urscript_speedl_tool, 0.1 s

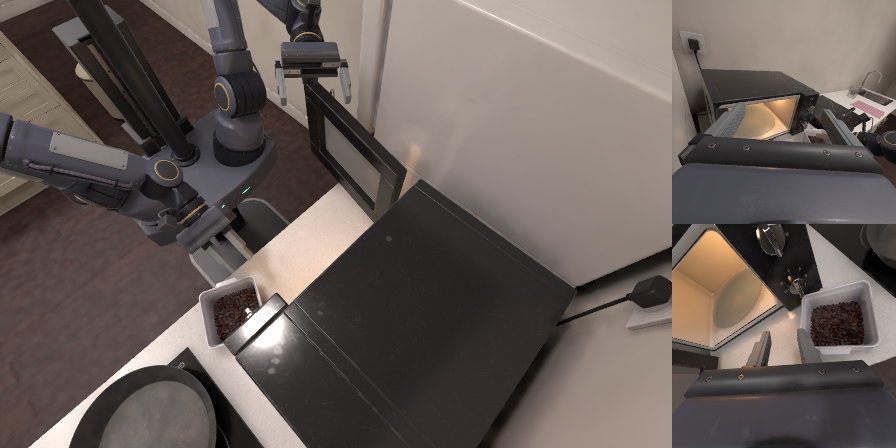R -212 642 244, 61 57 -55, -79 41 -46, 37. L -41 425 490, 14 7 -99, -98 -11 -15, 110. Camera 1699, -1 89 46, 100 1 0

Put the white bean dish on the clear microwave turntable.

speedl(in_tool([-0.050, -0.032, -0.001, -0.56, 0.39, -0.65]), a=5) # right
rq_move(168) # right
speedl(in_tool([0.000, 0.000, 0.000, 0.00, 0.00, 0.00]), a=5) # left
rq_move(0) # left
